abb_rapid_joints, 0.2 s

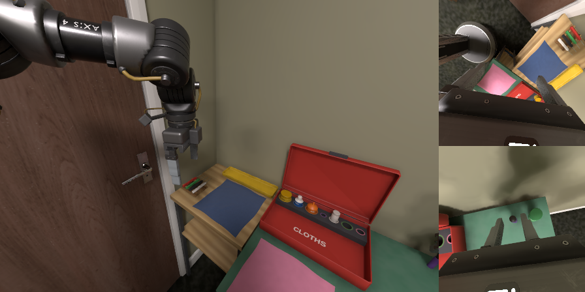R joints 102 69 -118 91 -49 -21 -47, 590 -599 85, 51 -25 -82, -43 -90 0, 37. L joints 144 20 -123 102 -69 47 75, 484 191 363, 0 0 -100, 100 0 0, 110. Torso joints 687. Base. Camera 140 20 613, 87 20 -45, 22 -98 0
T_ROB_R: MoveAbsJ [101.8,68.8,-117.5,90.9,-49.1,-21.0,-46.5], vmax, fine, tool0;
T_ROB_R: g_MoveTo 36.9;
T_ROB_L: MoveAbsJ [144.4,20.1,-123.3,101.9,-69.3,46.9,75.4], vmax, fine, tool0;
T_ROB_L: g_MoveTo 110.0;
Set_torso [686.7];
Set_base [0.0,0.0,0.0];

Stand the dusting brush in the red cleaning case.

T_ROB_R: MoveAbsJ [99.8,67.9,-117.7,88.7,-46.6,-20.7,-47.5], vmax, fine, tool0;
T_ROB_L: MoveAbsJ [144.4,20.2,-123.2,102.0,-69.3,46.9,75.4], vmax, fine, tool0;
